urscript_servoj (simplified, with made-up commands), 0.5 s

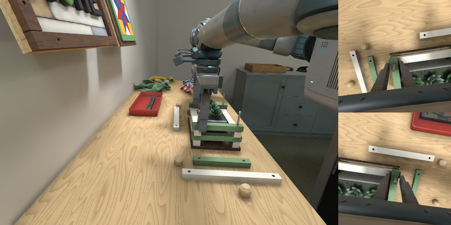R joints 101 31 -102 111 -83 81 -101, 549 -112 881, 0 0 -100, -1 -100 0, 32. L joints 101 29 -102 110 97 -81 79, 551 98 880, 0 0 -100, -1 -100 0, 32. Torso joints 609. Base. Camera 644 652 1127, 2 -94 -35, -100 -3 3
right: servoj([1.7670, 0.5397, -1.7810, 1.9414, -1.4551, 1.4095, -1.7573])
right: rq_move(191)
left: servoj([1.7610, 0.5065, -1.7746, 1.9218, 1.6887, -1.4121, 1.3751])
left: rq_move(191)
set_torso([0.609])
set_base([0.000, 0.000, 0.0000])

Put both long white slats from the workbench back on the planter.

right: servoj([1.8601, 0.5483, -1.7190, 1.9040, -1.3387, 1.4955, -1.7124])
left: servoj([1.8543, 0.5376, -1.7041, 1.9308, 1.8015, -1.5004, 1.3548])
